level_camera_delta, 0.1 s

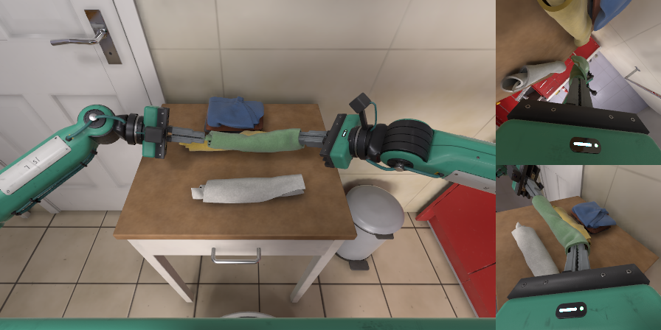R 125 396 412, -74 42 52, 47 -24 85, 2. L -114 396 415, 97 24 7, 16 -81 57, 3. Base. Head 0 50. Camera 1306, 0 77 64, 100 0 0

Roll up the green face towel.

R500501500506496494498 L500502500518506504498 B500500500
